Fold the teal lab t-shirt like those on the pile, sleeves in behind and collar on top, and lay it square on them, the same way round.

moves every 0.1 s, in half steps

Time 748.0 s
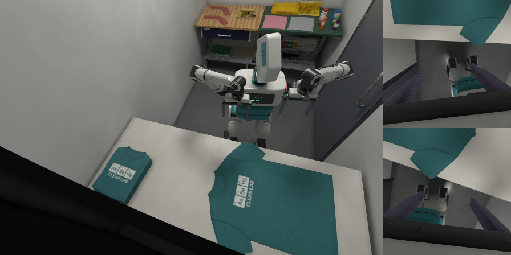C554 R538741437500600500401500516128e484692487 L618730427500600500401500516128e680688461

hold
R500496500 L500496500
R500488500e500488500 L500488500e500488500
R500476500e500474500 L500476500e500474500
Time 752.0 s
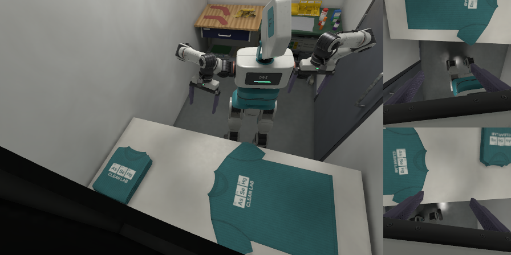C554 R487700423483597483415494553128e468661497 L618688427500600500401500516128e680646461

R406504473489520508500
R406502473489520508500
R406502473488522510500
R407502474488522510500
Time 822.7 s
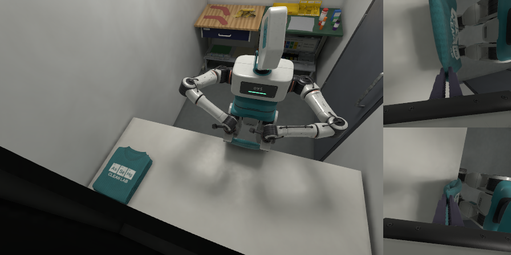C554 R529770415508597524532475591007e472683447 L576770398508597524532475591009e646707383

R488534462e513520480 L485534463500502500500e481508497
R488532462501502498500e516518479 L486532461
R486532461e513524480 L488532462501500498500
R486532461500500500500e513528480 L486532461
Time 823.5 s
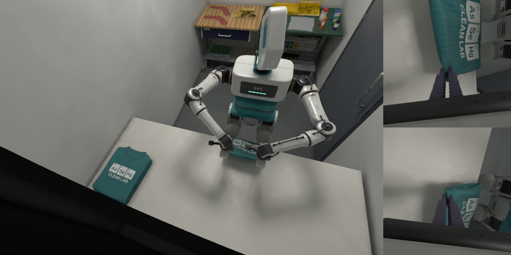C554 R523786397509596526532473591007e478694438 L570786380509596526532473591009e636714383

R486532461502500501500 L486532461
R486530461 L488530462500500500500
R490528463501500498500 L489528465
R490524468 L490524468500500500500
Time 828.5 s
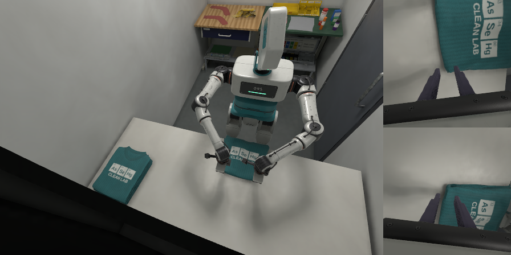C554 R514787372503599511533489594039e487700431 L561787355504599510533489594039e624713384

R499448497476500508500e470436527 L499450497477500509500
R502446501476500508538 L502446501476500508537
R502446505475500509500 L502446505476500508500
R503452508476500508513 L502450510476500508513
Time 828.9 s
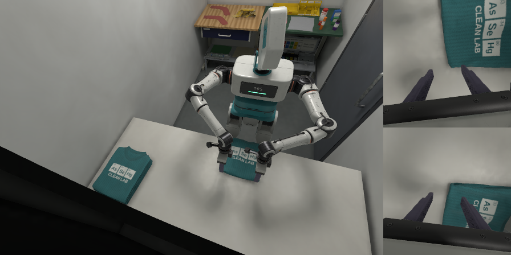C554 R514776373496600491533510594087e480686438 L561776356498600491533509594087e634706382

R503462511481500506500 L503462511480500508500
R503474511487500504500 L503474511487500507500e526478502
R503486506 L502488505495500502500
L499496502
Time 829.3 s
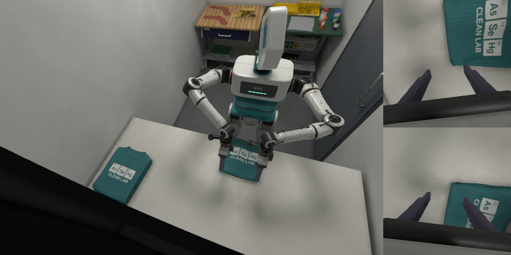C554 R515771375494598482533519593090e477679443 L562771358494598482533519593090e640701383

hold
R500502500500500500500
hold
hold
hold
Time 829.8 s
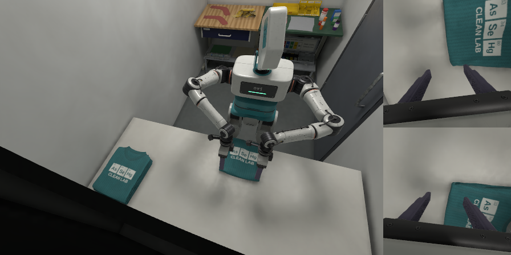C554 R515771375494598483533519593090e477680443 L562771358494598483533518593090e640701383

B495500500
B485500500
B474500500
B465500500
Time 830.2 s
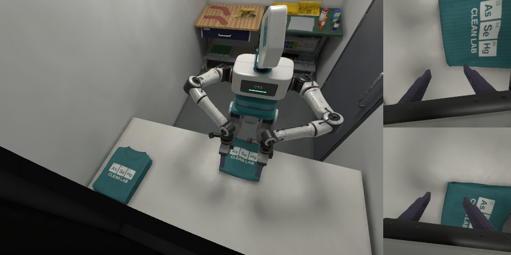C554 R517771380494598483533518593090e479680449 L564771363494598483533518593090e642701388

B456500500
B448500500
B442500501
B438500501
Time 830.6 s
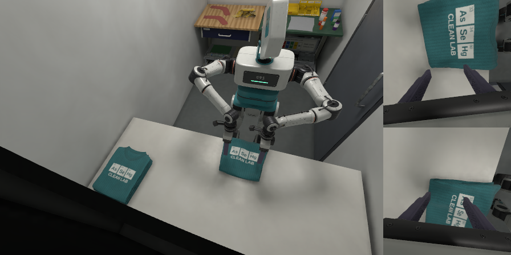C554 R524771401494598483533518593090e487680470 L571771384494598483533518593090e649701409

B435500500
B434500500
B434500500
B437500500
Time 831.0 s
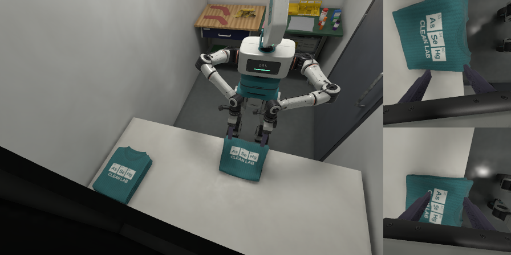C554 R534771429494598483533519593090e496680497 L581771412494598483533518593090e659701437

B440500500
B446500500
B453500500
B461500500
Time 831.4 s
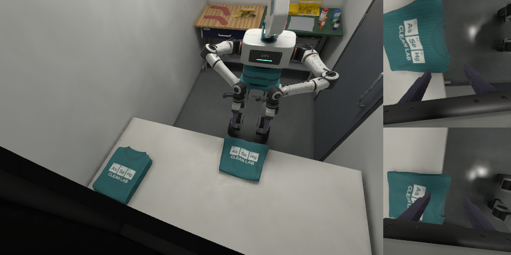C554 R542771452494598482533519593090e504680520 L589770435494598482533519593090e667701460

B469500501
B479500501
B490500500
hold
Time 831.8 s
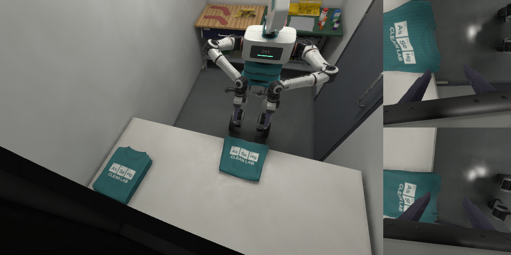C554 R546771461494598482533519593090e508680530 L593770445494598482532519593090e670701470

L499502497
hold
hold
hold
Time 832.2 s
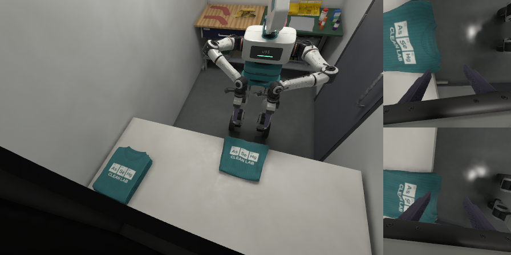C554 R545771461494598483533519593090e508680529 L592771444494598483532518593090e670701469

hold
hold
R504502500499500497500
R513506500498502490500
R524512501498504483500e479526505
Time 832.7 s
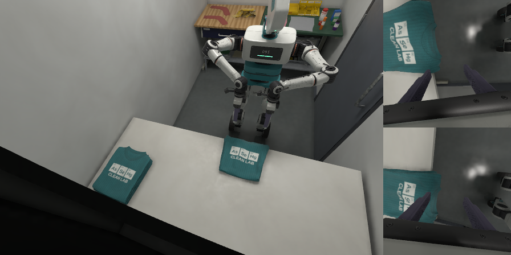C554 R547771461497598482534518592090e507680530 L592771444494598483532518593090e670701469

R535516502497508476500e469540508
R543516500494512468500e459552515
R547510497493514461500e452560522
R543504495492518455500e448572531
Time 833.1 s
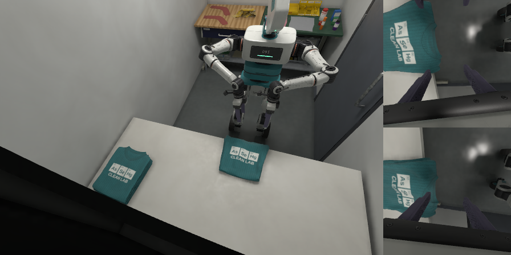C554 R556774461518596478545512589090e498691533 L592771444494598483532518593090e670701469

R533496492491524452500e447574540
R519486490489528452500e445580555
R499476484487534451500e447580567 Le502496501
R473470482485538451500e450572580
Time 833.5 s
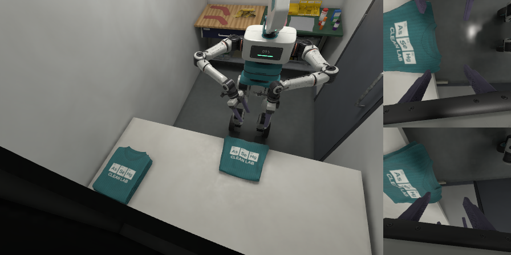C554 R560772458544582463565499576090e487708544 L592771444494598483532518593090e670701469

R451464481484540453500e456568590
R427458485485542459500e463562598
R407458492484544465500e470546601
R396460500483544473500e476530602
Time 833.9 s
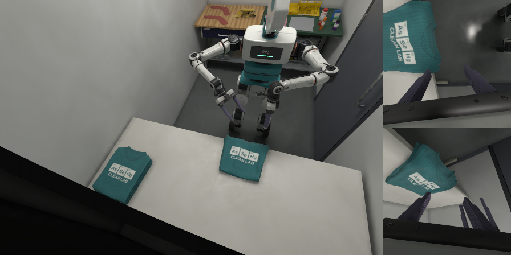C554 R545763455551560438584483552090e479721565 L592771444494598483532518593090e670701469

R393458507482540477500e482516599
R393460514484536483500e489504591
R399460520485532490500e493494582
R412460522487526495500e496486572
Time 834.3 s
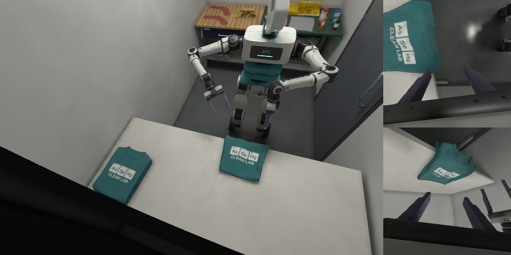C554 R521754459537545419593477530090e476722586 L592771444494598483532518593090e670701469

R427464523488520496500e499480558
R442468520490516497500e501480546
R458474516491512500500e502484535
R471480512495508502500e501488528
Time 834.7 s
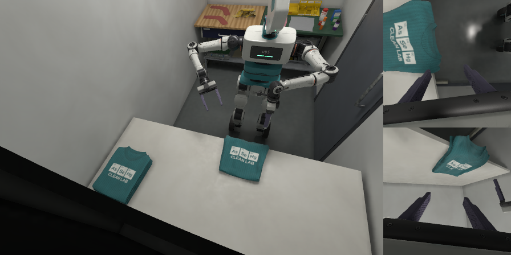C554 R508747463527538411596478519090e476718597 L592771444494598483532518593090e670701469

R485488508497504501500
hold
hold
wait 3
R502502501501500498500
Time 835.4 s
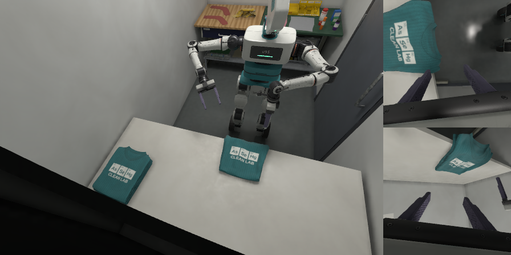C554 R506745464525537411596478518090e476717599 L592771444494598483532518593090e670701469

R506504501503500495500
R512510504505500491500
R520514506506500488500
R526518507509498482500
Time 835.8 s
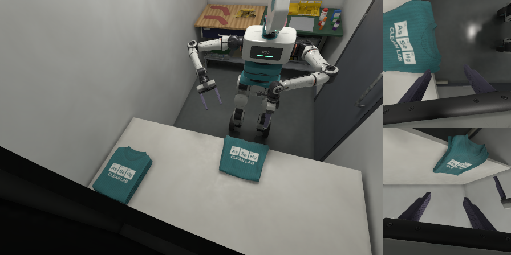C554 R508747465527538412594472517090e476717598 L592771444494598483532518593090e670701469

R532520508513496480500
R538522509515496476500
R545522512515496472500
R553522516518496466500
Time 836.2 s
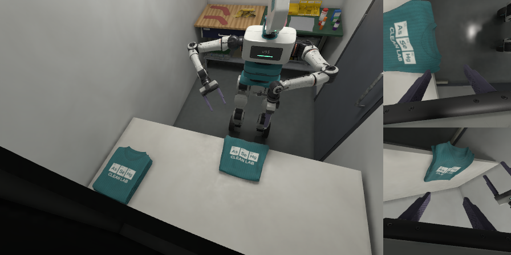C554 R517752467537541417587453516090e476720597 L592771444494598483532518593090e670701469

R560522520521494464500
R567522523524494463500e500508487
R570516525526492459500e499508488
R576510528526490455500e500512487
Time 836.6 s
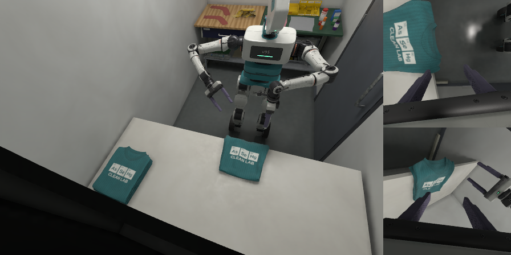C554 R531756472553541426568427508090e476722594 L592771444494598483532518593090e670701469

R580506533528490451500e502516488
R584496534530490450500e502516488
R584486537531488449500e503516481
R583476539533486445500e502516483
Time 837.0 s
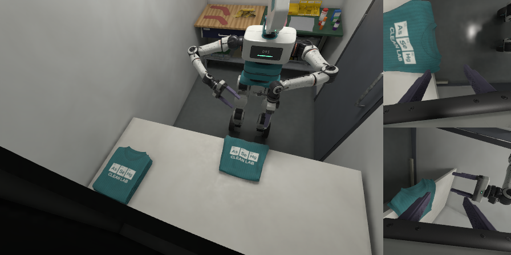C554 R549755479573532439535407494090e477725591 L592771444494598483532518593090e670701469

R579466539533486441500e504520484
R575454539533486441500e506522485
R567446537534484439500e505520482
R558436532535484437500e506522480
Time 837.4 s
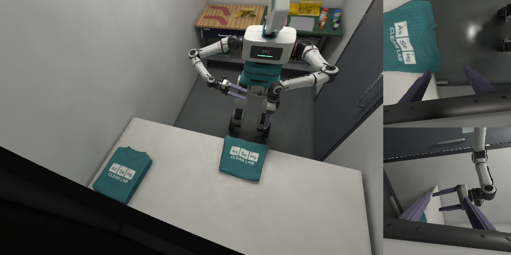C554 R566746488588508454493405470090e478729588 L592771444494598483532518593090e670701469

R545428526536484435500e507524481
R532422521537484433500e507522483
R519420512537486433500e507520481
R505420503537486433500e509524482
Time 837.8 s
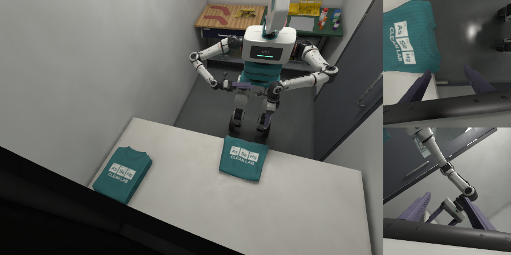C554 R574729492589474461455431443090e479734584 L592771444494598483532518593090e670701469

R491424495536486431500e509524482
R478430486536488431500e511522479
R467438476535490433500e512522481
R457446471532492433500e513522480
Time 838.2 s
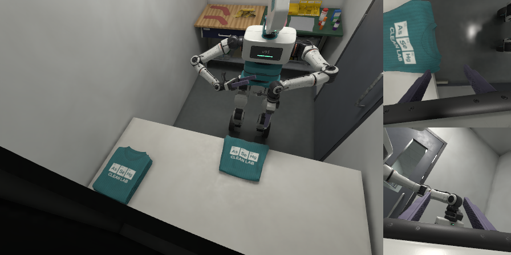C554 R569714489570443458437478425090e481739580 L592771444494598483532518593090e670701469

R452454466529494432500e514526478
R447460463526496432500e516526474
R443472459524498436500e517524473
R442486456523502438500e517524471
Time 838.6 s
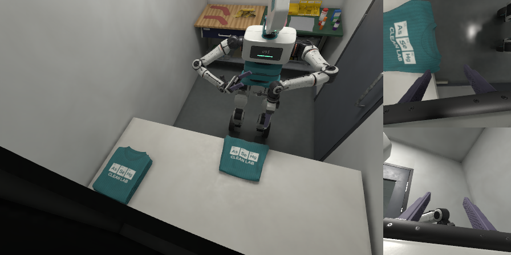C554 R558705481538425446441525423090e484744574 L592771444494598483532518593090e670701469

R443504454524506440500e520524470
R446520452527506444500e519520472
R452536450529506449500e519518472
R458550451530508455500e518518473
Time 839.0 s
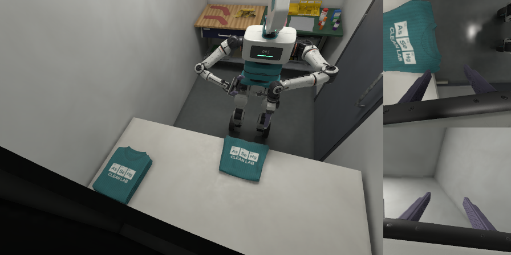C554 R547708472507426433455558432090e488748568 L592771444494598483532518593090e670700469

R467562456533508458500e518516473
R476570460534508461500e517516475
R484574467534508466500e519514476
R492578471533508472500e518512478
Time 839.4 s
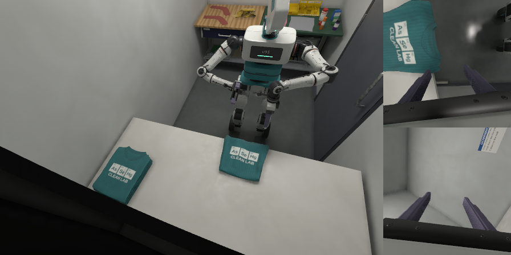C554 R541722463482446417474583451090e492752562 L592771444494598483532518593090e670701469

R499578477533506476500e516510481
R502578483532504478500e515510483
R506572489530504482500e513508484
R510566494528504485500e513506484
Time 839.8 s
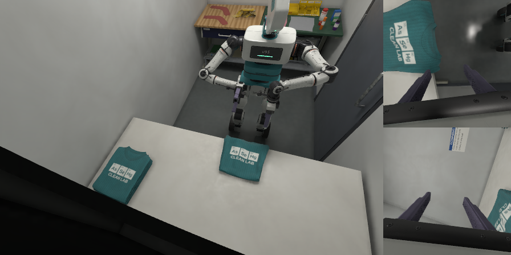C554 R541741458470475408490597477090e496754558 L592771444494598483532518593090e670701469

R511558497524504488500e512506486
R512552499521502490500e511506488
R511544501520502492500e509504491
R510536503517502493500e506502492
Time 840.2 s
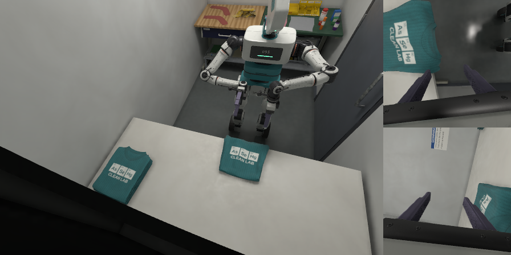C554 R543753458467493406497600493090e498755556 L592771444494598483532518593090e670701469

R508528502512500495500e505502496
R504518500508500497500e502502496
R502510501e501500498
hold
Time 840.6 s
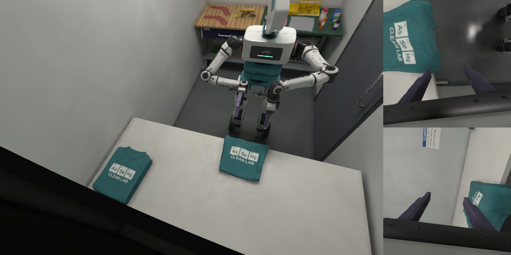C554 R544757458467500406500600500090e499755555 L592771444494598483532518593090e670701469

hold
R500500500500500500510 L500500500500500500510
L500500500495500502500
L501498498489500503500
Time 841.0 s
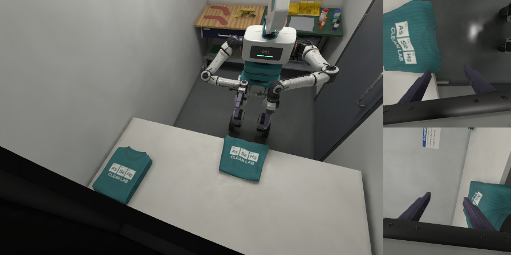C554 R544757458467500406500600500097e499755555 L592771444493598480532521592095e671701469

L500496496484500505500
L500494496480500508500
L501494494473500509500
L501492494468500510500
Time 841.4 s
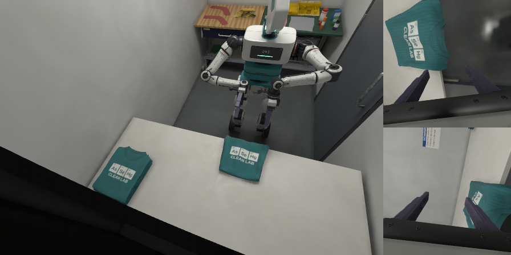C554 R544757458467500406500600500100e499755555 L593769443488592463530539587100e675700470

L498492495467500512500
L501490494467500512500
L501490494467500512500
L501490494467500512500
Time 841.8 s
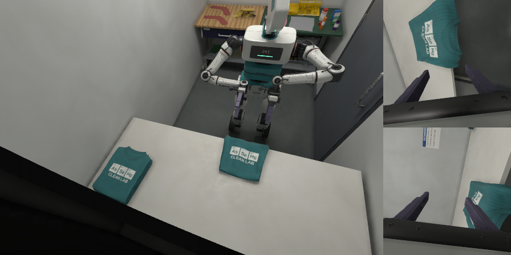C554 R544757458467500406500600500100e499755555 L593767442479578441525563573100e679701470

L500490496465500511500
L500488496465500511500
L500486496465500511500
L500486496465500511500
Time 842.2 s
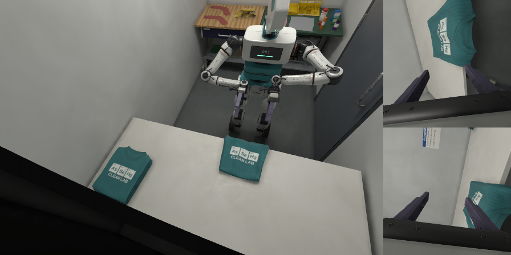C554 R544757458467500406500600500100e499755555 L593764441473557422519582554100e680705470

L499486497467500512500
L501486498467500512500
L503484499465500511500e486522497
L501484498465500511500
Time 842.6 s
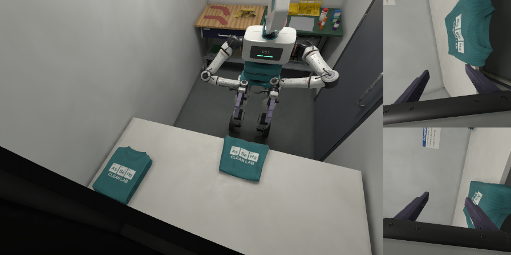C554 R544757458467500406500600500100e499756555 L593761441469533411511595531100e677711470

L501484498465500511500
L503484499467500512500
L501486503470502509500e492536503
L501490503476500508500e497542505
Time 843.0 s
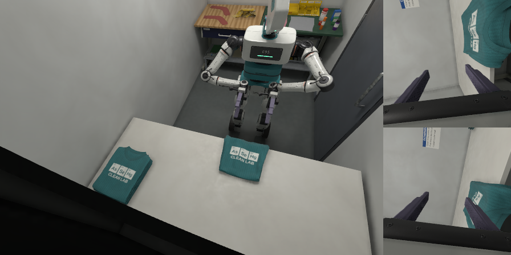C554 R544757458467500406500600500100e499756555 L593758441467508406503600508100e674718470

L502492501481500506500e502534505
L502494501487500504500e504526505
hold
hold
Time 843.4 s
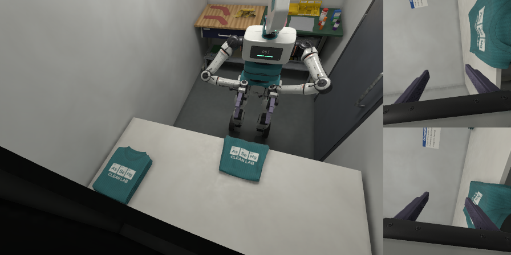C554 R544757458467500406500600500100e499755555 L594757441467500406500600500100e674724471

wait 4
L501500498
hold
hold
L498500499
hold
L500502500
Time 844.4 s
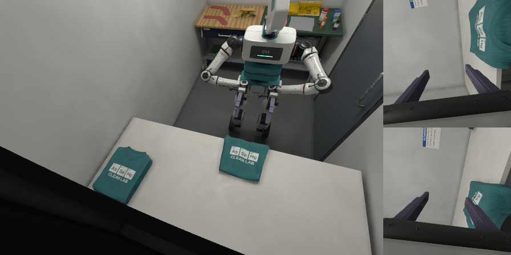C554 R544757458467500406500600500100e499755555 L594757441467500406500600500100e674723471

R500508500e500508500 L500510500e500510500
R500522500e500524500 L500522500e500524500
R500538500e500538500 L500536500e500538500
R500548500e501544503 L500548500e500546500
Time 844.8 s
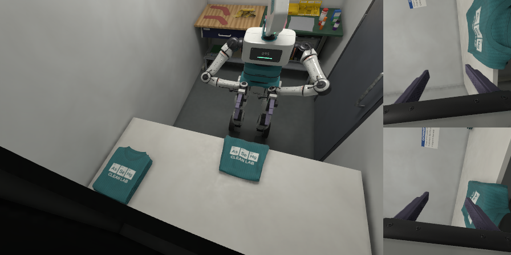C554 R544762458467500406500600500100e499760555 L594762441467500406500600500100e674728471

R500550500e501544503 L500552500e499548502
R500546500e502542501 L500546500e499544502
R500540500e500540500 L500540500e500540500
R500538500e500540500 L500538500e500538500
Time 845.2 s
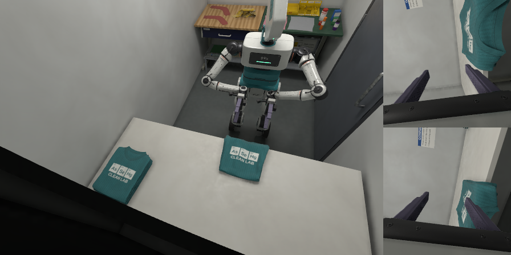C554 R544771458467500406500600500100e499770555 L594771441467500406500600500100e674738471

R500540500e500540500 L500540500e500538500
R500540500e500540500 L500540500e500538500
R500534500e498538499 L500534500e500536500
R500522500e497532496 L500522500e503528499
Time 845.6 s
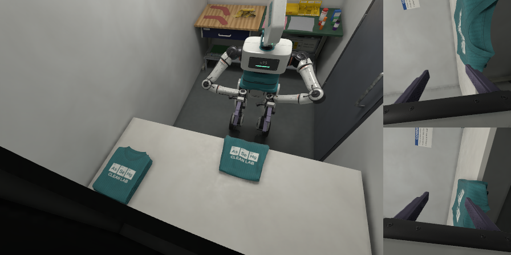C554 R544781458467500406500600500100e499778555 L594781441467500406500600500100e674747471

hold
hold
R500500500
hold
